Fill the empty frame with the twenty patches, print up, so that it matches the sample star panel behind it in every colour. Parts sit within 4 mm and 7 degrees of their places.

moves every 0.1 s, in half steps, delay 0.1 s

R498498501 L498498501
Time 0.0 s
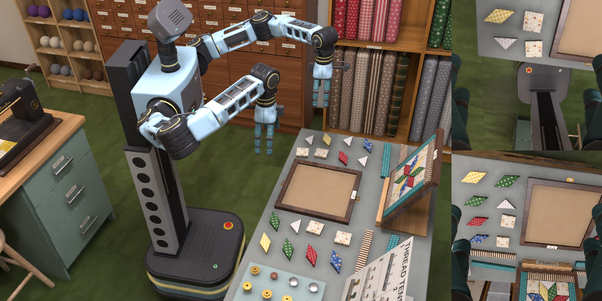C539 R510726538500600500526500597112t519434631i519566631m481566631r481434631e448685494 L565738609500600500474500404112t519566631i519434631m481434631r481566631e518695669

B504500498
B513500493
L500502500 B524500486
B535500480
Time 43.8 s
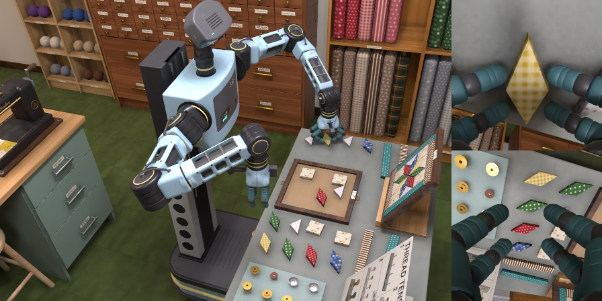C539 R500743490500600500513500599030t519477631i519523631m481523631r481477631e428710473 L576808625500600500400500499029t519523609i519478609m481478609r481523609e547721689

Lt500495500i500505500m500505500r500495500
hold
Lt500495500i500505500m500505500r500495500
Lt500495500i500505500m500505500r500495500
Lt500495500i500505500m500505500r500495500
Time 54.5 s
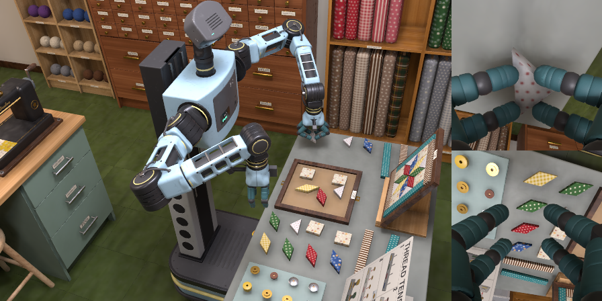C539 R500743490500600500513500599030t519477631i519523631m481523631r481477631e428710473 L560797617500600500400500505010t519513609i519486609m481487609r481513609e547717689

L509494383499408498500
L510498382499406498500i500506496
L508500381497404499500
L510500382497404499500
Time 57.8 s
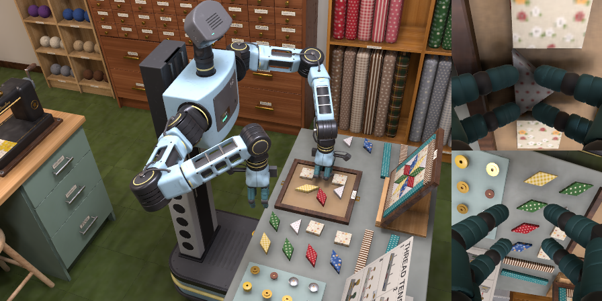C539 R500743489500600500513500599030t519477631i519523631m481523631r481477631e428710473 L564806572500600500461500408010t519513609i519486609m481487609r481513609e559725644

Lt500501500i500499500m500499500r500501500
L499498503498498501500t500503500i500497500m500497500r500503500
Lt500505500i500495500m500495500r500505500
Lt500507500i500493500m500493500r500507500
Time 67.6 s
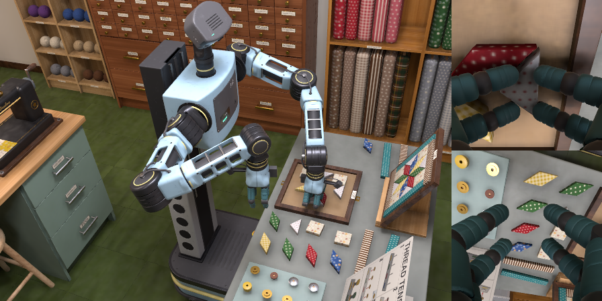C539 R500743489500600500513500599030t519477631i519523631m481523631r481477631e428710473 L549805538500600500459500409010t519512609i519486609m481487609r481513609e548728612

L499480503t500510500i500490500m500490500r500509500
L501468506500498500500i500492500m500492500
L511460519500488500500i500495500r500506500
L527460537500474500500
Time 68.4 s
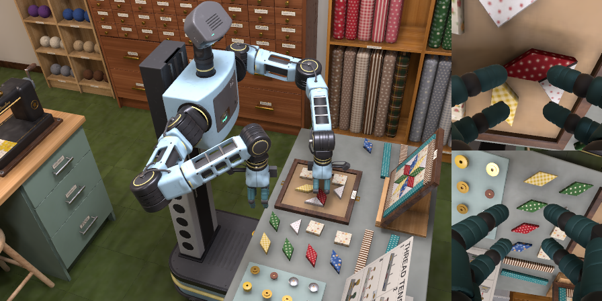C539 R500743489500600500513500599030t519477631i519523631m481523631r481477631e428710473 L558796548500600499486499401028t519522609i519478609m481478609r481522609e554724621

L586498604500422500500
L586500604502420499500
L586500604501420502500
L586498604501420502500
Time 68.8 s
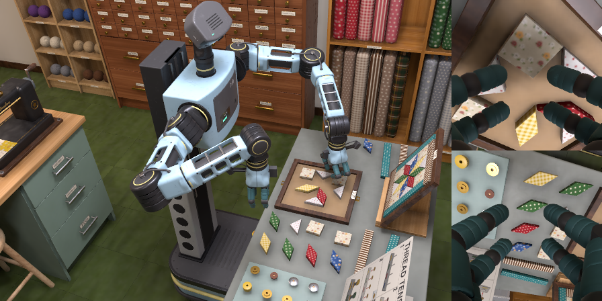C539 R500743489500600500513500599030t519477631i519523631m481523631r481477631e428710473 L573796565500600499531499405029t519522609i519478609m481477609r481523609e559721637

L586498604501422502500
L586500604502422499500
L586500604502422499500
L586500604502422499500
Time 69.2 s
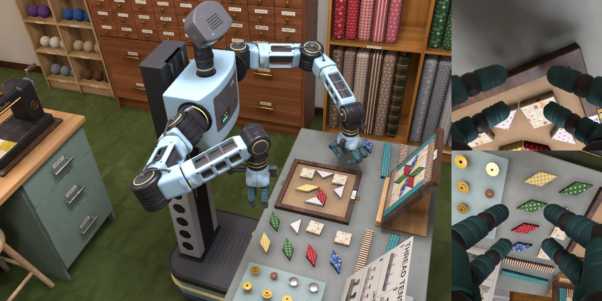C539 R500743489500600500513500599030t519477631i519523631m481523631r481477631e428710473 L588796582500600499570500428029t519522609i519478609m481477609r481523609e560721649

L586500604500422500500
L588500603500422500500
L584502601500424500500
L580504594502428499500
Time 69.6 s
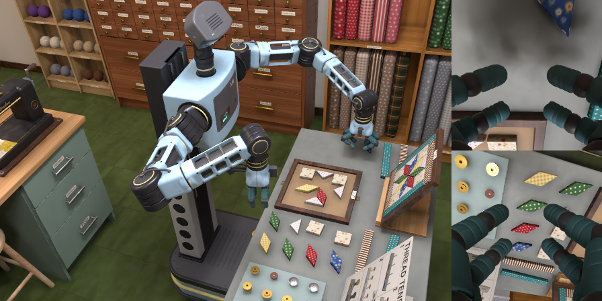C539 R500743490500600500513500599030t519477631i519523631m481523631r481477631e428710473 L603796599499600499594500467029t519522609i519478609m481477609r481523609e559721658

L563510577502442499500
L542512554502460499500
L523510530502478499500
hold
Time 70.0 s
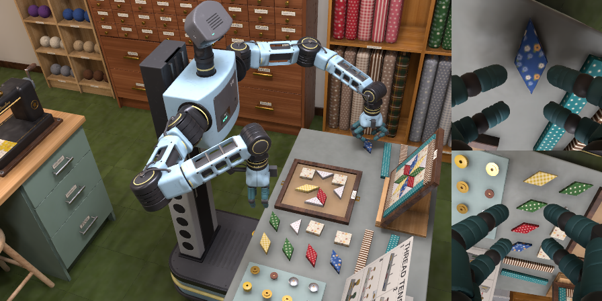C539 R500743490500600500513500599030t519477631i519523631m481523631r481477631e428710473 L613798611499600499600501498029t519522609i519478609m481477609r481523609e559723660

hold
hold
hold
L498512501499500498500
L497524499
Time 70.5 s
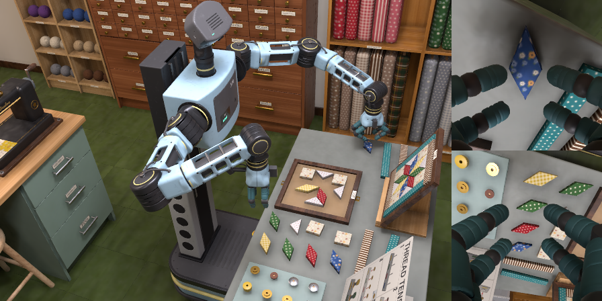C539 R500743490500600500513500599030t519477631i519523631m481523631r481477631e428710473 L614798611500600500600500501029t519522609i519478609m481477609r481523609e559723660

L497540499
L497546499
L498542501
L497532502
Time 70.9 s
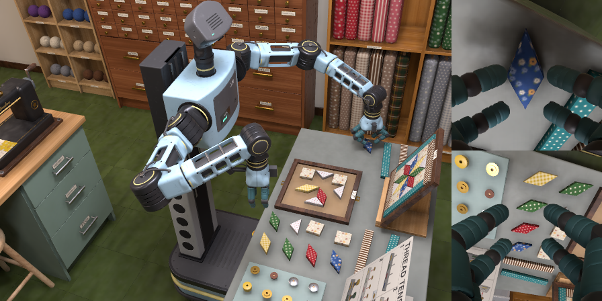C539 R500743490500600500513500599030t519477631i519523631m481523631r481477631e428710473 L614804611500600500600500501029t519522609i519478609m481477609r481523609e558726659

L498518501
hold
hold
hold
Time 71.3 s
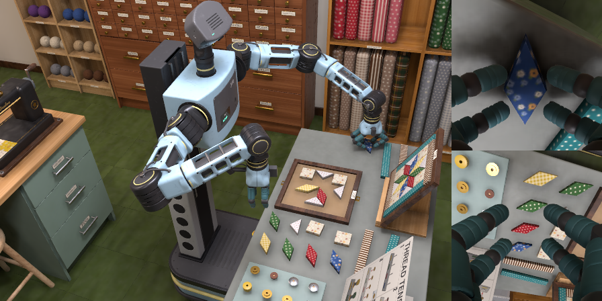C539 R500743490500600500513500599030t519477631i519523631m481523631r481477631e428710473 L614808611500600500600500501029t519522609i519478609m481477609r481523609e558728658

hold
Lt500495500i500505500m500505500r500495500
hold
Lt500495500i500505500r500495500
Lt500495500i500505500m500505500r500495500
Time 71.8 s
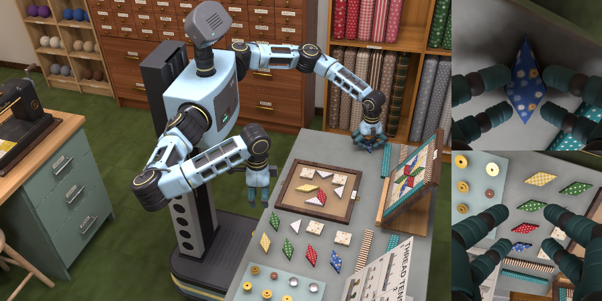C539 R500743490500600500513500599030t519477631i519523631m481523631r481477631e428710473 L614808611500600500600500501021t519518609i519481609m481481609r481519609e558728658

Lt500495500i500505500m500505500r500495500
Lt500495500i500505500m500505500r500495500
Lt500499500i500501500m500500501r500495500
Lt500499498i500503498m500502498r500498498
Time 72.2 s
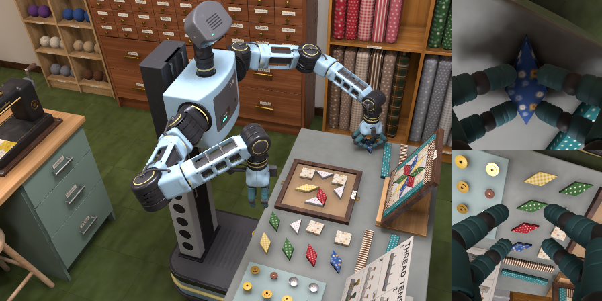C539 R500743490500600500513500599030t519477631i519523631m481523631r481477631e428710473 L614808611500600500600500501014t519515610i519484610m481484610r481515610e558728658

Lt500497497i500505496m500505496r500495496
Lt500496497i500508495m500508495r500494495
L498490501
L498474501
L490454495500504500500
L477440481500510500500i500507495r500493495
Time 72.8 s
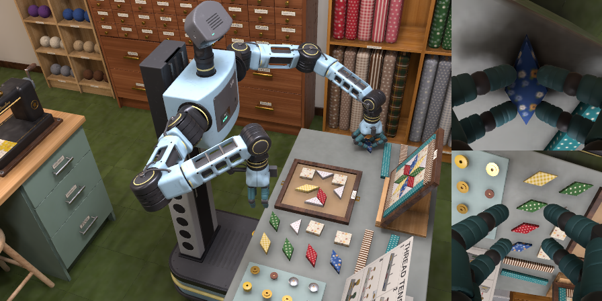C539 R500743490500600500513500599030t519477631i519523631m481523631r481477631e428710473 L614807611500600500600500501014t519515609i519485609m481484609r481515609e558727658

L455440460500520500500e503464510
L431454436500532500500
L414470419501540502500
L402484407501546502500
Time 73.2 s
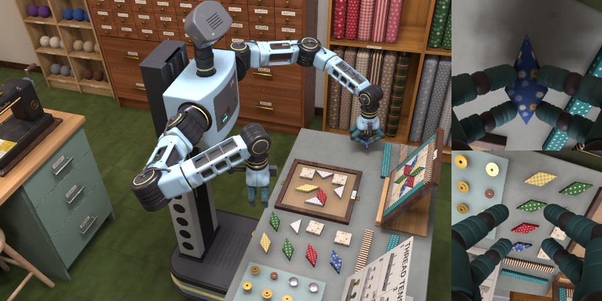C539 R500743490500600500513500599030t519477631i519523631m481523631r481477631e428710473 L608798605501600500600499491014t519515609i519485609m481484609r481515609e559722661

L396492402501548502500
L393498396498550501500
L391500397498550501500
L391500397498550501500
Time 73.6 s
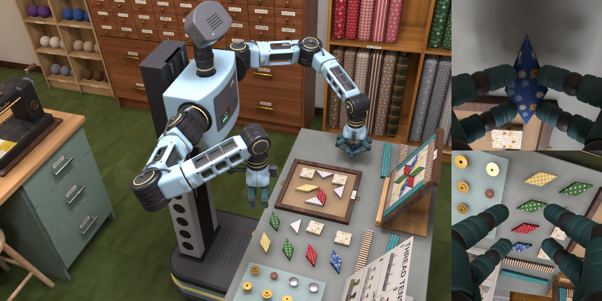C539 R500743490500600500513500599030t519477631i519523631m481523631r481477631e428710473 L592796589501600500594499465014t519515609i519485609m481484609r481515609e559720656

L393502401501548502500
L397506403500548500500
L412512416498542501500
L432520438498532501500
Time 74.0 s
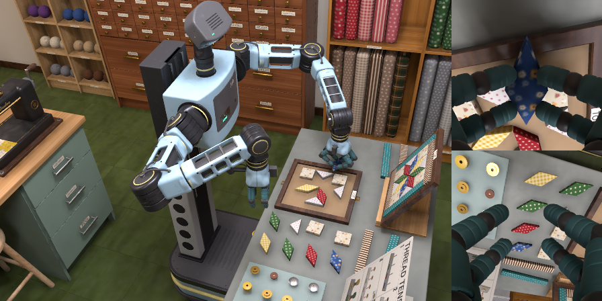C539 R500743489500600500513500599030t519477631i519523631m481523631r481477631e428710473 L574796572501600501580500440014t519515609i519485609m481484609r481515609e560721645

L458520462498520501500
L478514483
hold
hold
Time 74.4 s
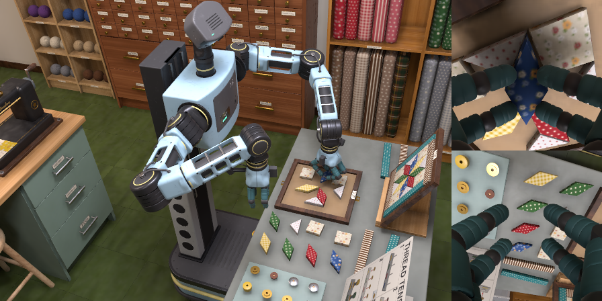C539 R500743489500600500513500599030t519477631i519523631m481523631r481477631e428710473 L565800564500600500570500429014t519515609i519485609m481484609r481515609e559723637

hold
hold
L501502502
L501506502
L501510502
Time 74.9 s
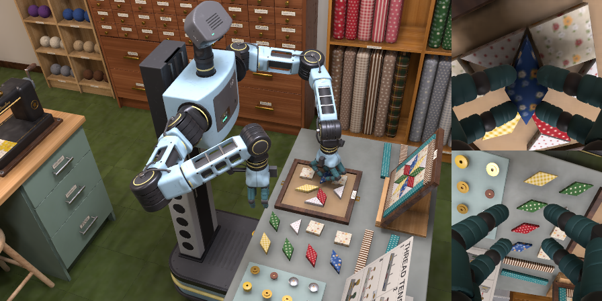C539 R500743489500600500513500599030t519477631i519523631m481523631r481477631e428710473 L565800563500600500570500428014t519515609i519485609m481484609r481515609e559724637

L500512500
L498510501
L498510501
L499510503
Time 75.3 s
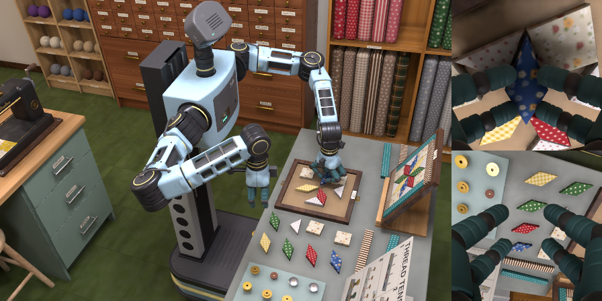C539 R500743489500600500513500599030t519477631i519523631m481523631r481477631e428710473 L565802563500600500570500428014t519515609i519485609m481484609r481515609e558725637

L499512503
L499512503
L499510503
L499506503
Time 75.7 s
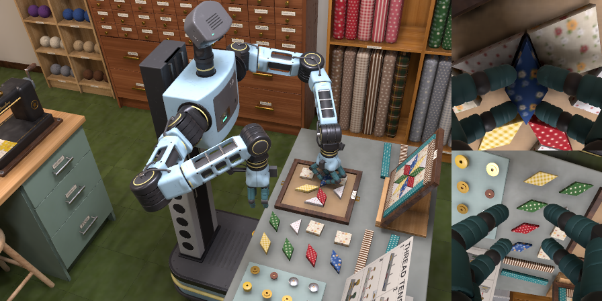C539 R500743489500600500513500599030t519477631i519523631m481523631r481477631e428710473 L565804563500600500570500428014t519515609i519485609m481484609r481515609e558726636

hold
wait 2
Rt500498500i500503501m500503501r500498501
Rt500488503i500513503m500513503r500487503
Rt500474503i500528503m500528503r500472503
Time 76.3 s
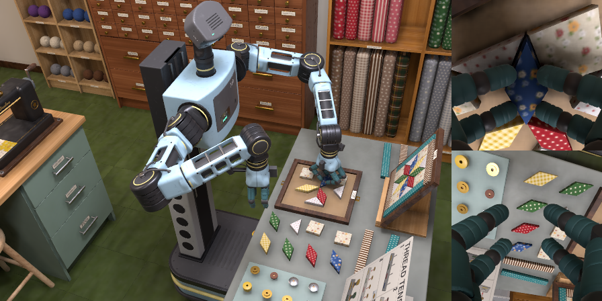C539 R500743489500600500513500599030t519476631i519523631m481523631r481477631e428710473 L565805563500600500570500428014t519515609i519485609m481484609r481515609e558726636

Rt500465500i500534501m500534501r500466501
Rt500468497i500533498m500533498r500467498
Ri500522496m500522496r500478496
Ri500512497m500512497r500488497 Lt500497499m500507495
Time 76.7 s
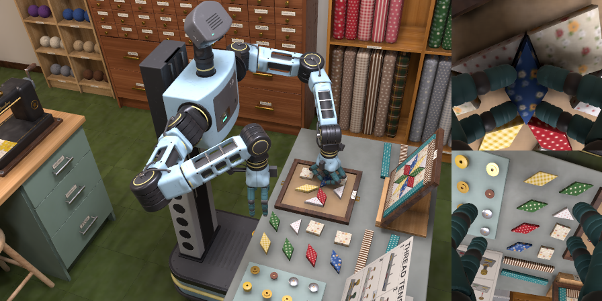C539 R500743489500600500513500599095t519443633i519554634m481554634r481446634e428710473 L565805563500600500570500428014t519515609i519485609m481484609r481515609e558726636

hold
hold
R509510506498498501500t500512500i500489500m500489500r500511500 Lt500498499i500504498m500504498r500496497
R520524514498494501500 L498498501t500500499i500499500m500500501r500499500
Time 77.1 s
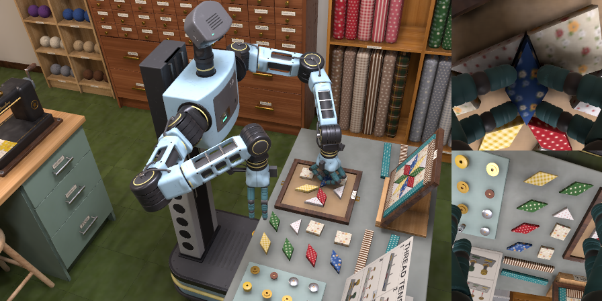C539 R500743489500600500513500599112t519434631i519565631m481565631r481435631e428710473 L565805563500600500570500428014t519515609i519485609m481484609r481516610e558726636

R542548524498490501500t500511500i500489500m500489500r500511500 Lt500502499i500497500m500497500r500502500
R559568532500486500500t500510499i500490499m500490499r500510499 L499494503t500504500i500495500m500495500r500504500
R572584538500482500500t500511499i500490499m500490499r500510499e571472494 L499480503t500508500i500492500m500493500r500508500
R577592542501480497500t500511495i500490497m500490497r500510497 L500466507i500494500e504476507
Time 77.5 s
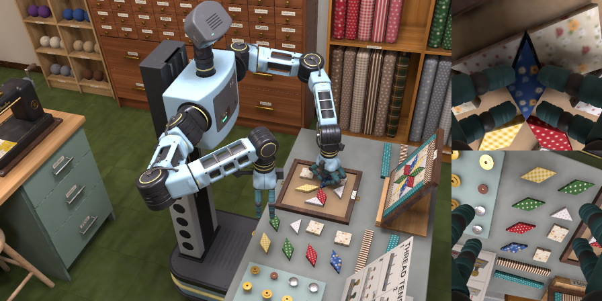C539 R506750492499600500508500600089t519448631i519553632m481553632r481447632e434708472 L565804563500600500570500428018t519517609i519483609m481482609r481517610e558726636

R580596543501478497500t500513487i500489490m500489490r500511490 L499454529t500504500
R581598545501478497500t500516483i500485485m500485485r500515485 L497452558
R582598546501478497500t500513484i500484483m500484483r500516483 L499458594
R583598545500478496500t500509490i500487486m500487486r500513486 L501468621501500502500
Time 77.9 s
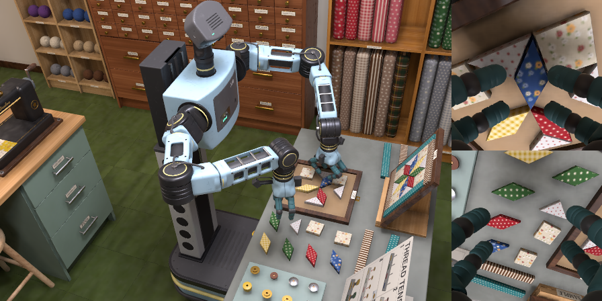C539 R519766498498600500496500600058t519465621i519539624m481539624r481461624e449704472 L565798567501600499570499428030t519523609i519477609m481477609r481523610e559721641

R583596545500478496500i500495494m500495494r500505494 L499476638
R582596544500478496500i500497496m500497496r500503496 L498482644
R579596541501480497500t500502499i500498499m500498499r500502499 L496484645
R572592538500482496500t500504499i500494498m500494498r500506498 L496484645
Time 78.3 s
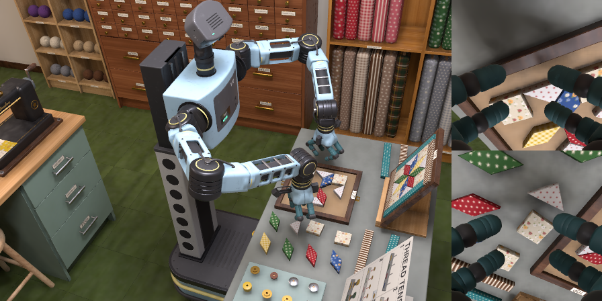C539 R533782505498600500484500599038t519474611i519528612m481528612r481472612e467706475 L566793588501600499570499428030t519523609i519477609m481477609r481524610e559718662

R556578531500486496500t500499500i500499499m500499499r500501499 L497484646
R537558522500490496500t500499500 L497486646
R519534512t500498501i500502500m500502500r500498500 L496486645
L496486645
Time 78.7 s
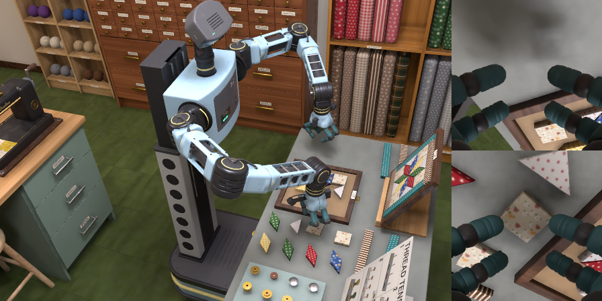C539 R544796511499600500475500597034t519474610i519525611m481525611r481475611e480712481 L566791611501600499570499428030t519523609i519477609m481477609r481524610e550716684

L497484642
L497486635
L496488610
L496492582
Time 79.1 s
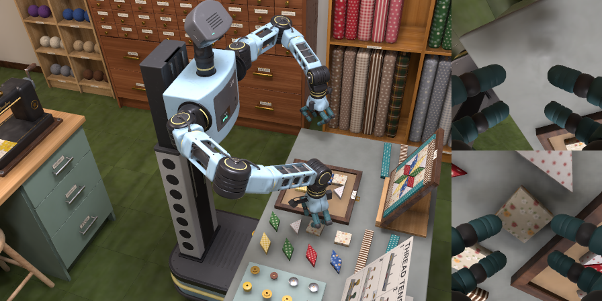C539 R545798511500600500474500597036t519474611i519526611m481526611r481474611e481713481 L566788635501600499570499428030t519523609i519477609m481477609r481524610e534716703

R499500498500498500500 L497496549
hold
hold
hold
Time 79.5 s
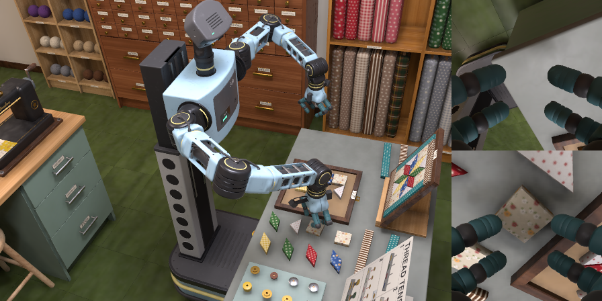C539 R545798511500600500474500596036t519474611i519526611m481526611r481474611e481713481 L566788645500600499570500428030t519523609i519477609m481477609r481524610e525717708

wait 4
R496500498
hold
hold
hold
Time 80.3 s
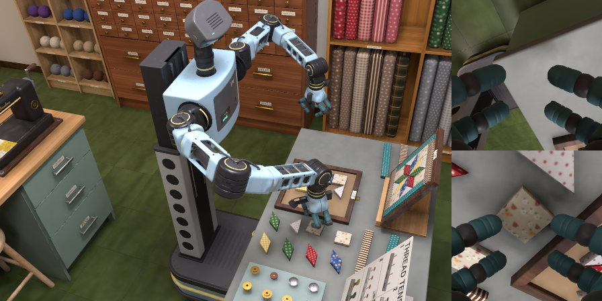C539 R545798511500600500473500596036t519474611i519526611m481526611r481474611e481713481 L566788646500600500570500428030t519523609i519477609m481477609r481524610e525717708

hold
R499510498
R500524496500498500500
R500540496500496500500
R500546496
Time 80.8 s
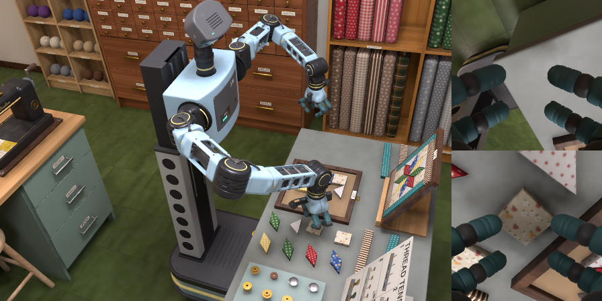C539 R545800511500600500473500596036t519474611i519526611m481526611r481474611e482714481 L566788646500600500570500428030t519523609i519477609m481477609r481524610e525717708

R498542497
R497532499
R497520499 L497498499
hold
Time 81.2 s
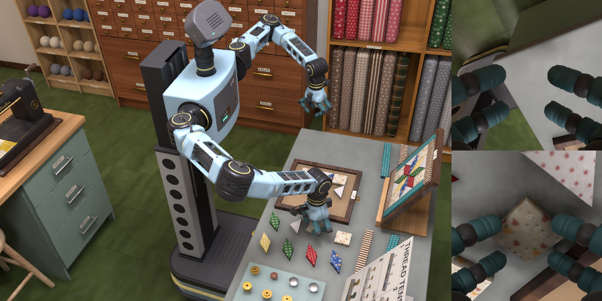C539 R545807510499600500472500596036t519474611i519526611m481526611r481474611e483717482 L566788646500600500570500428030t519523609i519477609m481477609r481524610e525717708

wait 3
Rt500503498i500497498m500497498r500503498
hold
hold
Rt500505499i500496499m500496499r500504499
Rt500505500i500495500m500495500r500505500
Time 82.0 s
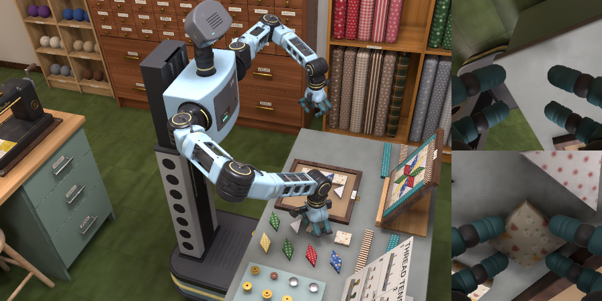C539 R545808510500600500472500596031t519477609i519523609m481524609r481476609e483718483 L566788646500600500570500428030t519523609i519477609m481477609r481524610e525717708

Rt500505500i500495500m500495500r500505500
Rt500501499i500498499m500498499r500502499
Rt500503497i500495496m500495496r500504496
Rt500505496i500492495m500492495r500507495
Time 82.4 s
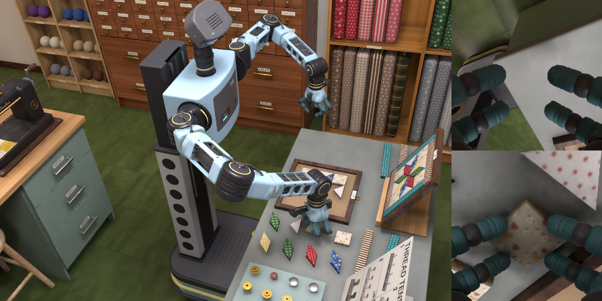C539 R545808510500600500472500596028t519478610i519523610m481523610r481478610e483718482 L566787646500600500570500428030t519523609i519477609m481477609r481524610e525717708

hold
R498490501i500493496e500490500
R498472501e499482498
R505452509e500476500
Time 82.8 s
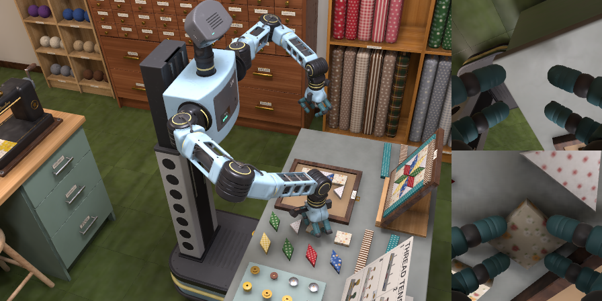C539 R545808510500600500472500596028t519478609i519522609m481523609r481477609e483718483 L566787646500600500570500428030t519523609i519477609m481477609r481524610e525717708

R516438523500498500500e509474506
R534440549500494500500e533480524
R555454576500492500500e558486546
R571472598500490500500
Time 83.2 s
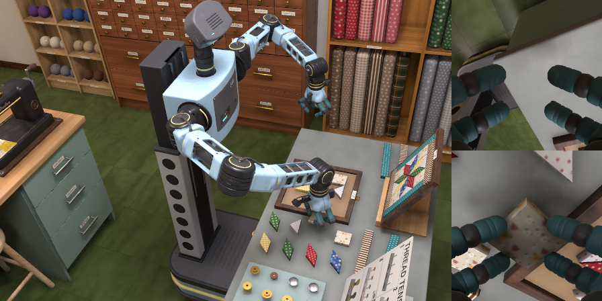C539 R549799515500600500470500595028t519478609i519522609m481523609r481477609e484713483 L566787646500600500570500428030t519523609i519477609m481477609r481524610e525717708

R577490608500488500500
R569506599502490499500
R551518577502492499500
R531522547
